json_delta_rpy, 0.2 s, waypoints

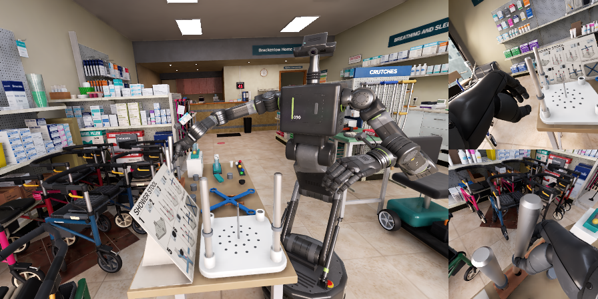R 528 -521 229, 51 -14 -85, -26 -97 0, 17, tips 14 29 125, 24 61 126, 6 61 125, -10 40 58, -21 40 53. L 467 224 270, 26 -50 -82, -83 32 -46, 11, tips 15 -34 125, 21 -60 125, 4 -60 125, -12 -61 122, -28 -63 110. Base. Camera 1100 361 552, -72 -64 -26, -66 75 -4

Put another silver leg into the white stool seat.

{"right": {"position": {"x": -21.9, "y": 19.4, "z": 32.6}, "rotation": {"roll": 0.0, "pitch": 0.1, "yaw": 5.0}, "grip": 0.03, "thumb": {"thumb_x": 2.1, "thumb_y": 15.0, "thumb_z": -4.0}, "index": {"index_x": -1.8, "index_y": -9.0, "index_z": -2.9}, "middle": {"middle_x": 0.0, "middle_y": -5.0, "middle_z": -2.0}, "ring": {"ring_x": -0.1, "ring_y": 0.9, "ring_z": -0.8}, "little": {"little_x": 0.1, "little_y": 0.7, "little_z": -0.7}}, "left": {"position": {"x": 0.0, "y": 0.1, "z": -0.1}, "thumb": {"thumb_x": 0.0, "thumb_y": 0.8, "thumb_z": 0.2}, "index": {"index_x": 0.0, "index_y": 0.2, "index_z": 0.2}, "middle": {"middle_x": 0.0, "middle_y": -0.2, "middle_z": 0.1}, "ring": {"ring_x": 0.0, "ring_y": -0.7, "ring_z": 0.0}, "little": {"little_x": 0.1, "little_y": 0.0, "little_z": 0.0}}, "base": {"forward": -0.1, "left": 0.0, "turn_left": 0.0}}
